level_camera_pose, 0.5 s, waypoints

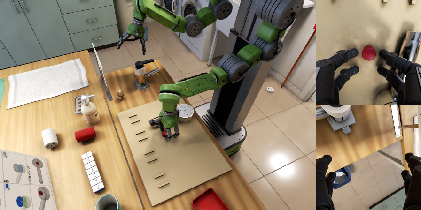R -161 658 1017, -32 95 -7, -94 -32 -7, 126, tips 18 -74 147, 18 74 147, -18 74 147, -18 -74 147. L 35 799 533, -1 100 0, -42 0 91, 36, tips 18 26 146, 18 -26 147, -18 -26 147, -18 26 146. Camera 825, -1 75 66, 100 2 0
R460665504468595493406468493126t500500500i500500500m500500500r500500500 L509700383499600500458500591036t500500500i500500500m500500500r500500500

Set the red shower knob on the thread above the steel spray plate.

R460665504468595493406468493103t500514500i500485500m500485500r500515500 L509700383499600500458500591019t500490499i500514497m500514497r500486498
